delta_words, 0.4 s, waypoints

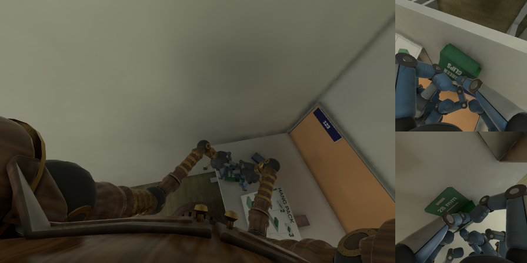R 270 1062 284, -48 88 2, -88 -48 4, 0, tips 0 15 168, 34 0 132, 0 34 132, -34 0 132. L 221 1039 329, 66 70 -27, -65 71 27, 12, tips 0 -2 177, 34 0 132, 0 -34 132, -34 0 132. Base. Camera 1088, 0 85 52, 100 0 0

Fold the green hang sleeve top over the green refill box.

R left 4 down 12 tipaway 0 open 23t500476515i500500500m500499501r500500500 L left 1 down 3 away 1 tipaway 0 open 4t500505503i500500501m500500500r501500500 B500500500
